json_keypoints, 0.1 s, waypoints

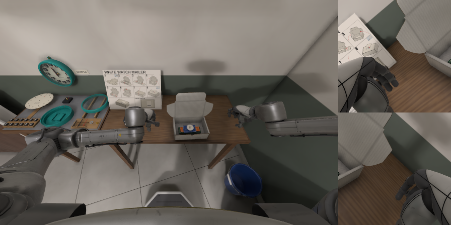R 550 -391 924, 0 0 -100, 98 22 0, 36, tips 13 15 126, 16 87 127, 7 47 81, -11 44 71. L 523 105 923, 0 0 -100, -99 12 0, 57, tips 13 -14 134, 25 -88 135, 6 -87 135, -12 -88 131. Base. Head 0 49. Camera 133 -1 1479, 66 0 -75, 0 -100 0
{"right": {"points": [549.5, -390.5, 1043.6, 522.7, -397.0, 923.5, 577.3, -384.7, 923.6], "thumb": [13.5, 14.7, 125.7], "index": [16.3, 87.0, 127.2], "middle": [6.8, 46.7, 80.8], "ring": [-10.7, 43.6, 71.3]}, "left": {"points": [522.7, 105.4, 1043.1, 484.6, 109.6, 923.1, 560.8, 100.4, 923.1], "thumb": [12.7, -14.5, 134.1], "index": [24.7, -87.6, 135.4], "middle": [6.3, -87.3, 135.4], "ring": [-11.6, -88.3, 131.4]}, "base": [0.0, 0.0, 0.000], "head": [0.000, 0.850]}

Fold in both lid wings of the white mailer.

{"right": {"points": [549.6, -390.2, 1043.8, 510.2, -399.3, 923.7, 589.9, -382.0, 924.0], "thumb": [9.5, -3.3, 134.7], "index": [20.3, 104.0, 136.2], "middle": [4.9, 69.7, 125.8], "ring": [-11.7, 51.6, 111.3]}, "left": {"points": [522.9, 104.4, 1043.0, 484.8, 108.6, 923.0, 561.0, 99.5, 923.0], "thumb": [12.7, -15.2, 134.0], "index": [24.5, -87.9, 135.4], "middle": [7.1, -86.9, 135.4], "ring": [-11.6, -88.5, 131.4]}, "base": [0.1, -0.1, -0.001], "head": [-0.004, 0.850]}
